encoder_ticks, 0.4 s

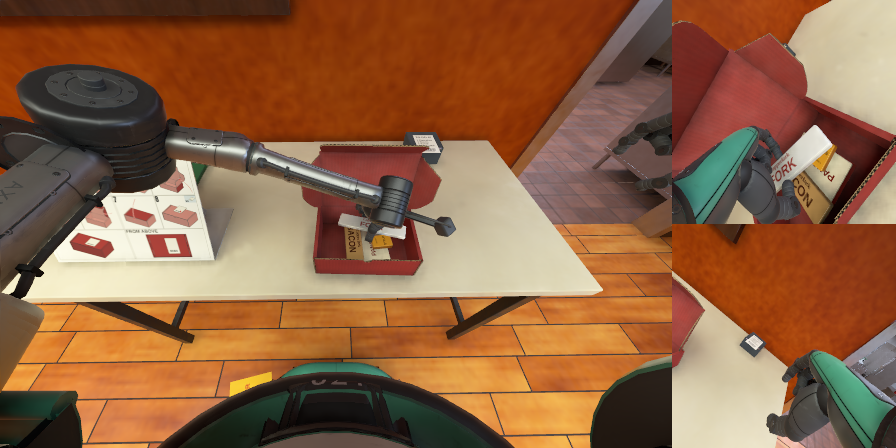R joints -1 46 51 123 68 -89 -8, 397 -467 1130, 31 2 -95, 95 10 31, 32, tips 15 15 125, 15 79 125, 6 44 74, -10 40 66, -22 39 60. L joints 97 7 -111 100 50 -76 85, 439 -83 912, 4 21 -98, -96 27 2, 19, tips 18 -23 107, 17 -69 107, 6 -45 63, -10 -42 56, -22 -42 51. Torso joints 299. Base. Head 0 48. Camera 109 0 1348, 62 0 -79, 0 -100 0
2040,2566,2627,3445,2823,1041,1955,32,15,15,125,15,79,125,6,44,74,-10,40,66,-22,39,60,3150,2124,788,3189,2621,1187,3017,19,18,-23,107,17,-69,107,6,-45,63,-10,-42,56,-22,-42,51,299,0,0,2048,2049,2593

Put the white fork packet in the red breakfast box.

2039,2564,2626,3444,2822,1043,1953,32,15,14,125,15,79,125,7,44,74,-10,40,66,-21,39,60,3125,2103,776,3139,2601,1214,3011,4,18,-31,104,19,-61,104,6,-45,63,-11,-43,56,-21,-41,51,301,0,0,2048,2049,2593
